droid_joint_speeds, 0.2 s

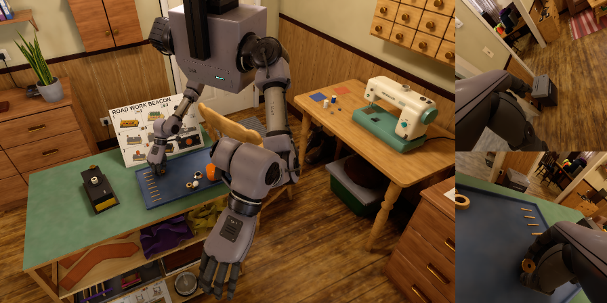R joints -46 7 109 20 -27 -22, 168 -278 23, 0 0 -100, 97 24 0, 19, tips 15 30 124, 22 66 126, 5 64 125, -11 40 61, -27 38 56. L joints 41 28 99 29 -102 4, 592 424 470, 0 0 -100, -100 0 0, 96, tips 15 12 123, 26 -105 124, 5 -106 125, -16 -106 122, -40 -102 103. Torso joints 735. Base. Camera 840 642 1050, -61 -46 -65, -57 82 -5

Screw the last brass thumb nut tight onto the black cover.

[-0.11, 0.06, 0.25, -0.05, -0.14, 0.10, 0.96, 0.000, 0.000, 0.000, 0.000, -0.005, -0.002, 0.000, 0.000, 0.000, 0.000, 0.000, -0.008, 0.000, 0.000, -0.006, 0.00, 0.00, 0.00, 0.00, 0.00, 0.00, 0.00, 0.000, 0.000, 0.000, 0.000, 0.000, 0.000, 0.000, 0.000, 0.000, 0.000, 0.000, 0.000, 0.000, 0.000, 0.000, 0.000, 0.000, 0.000, 0.00]
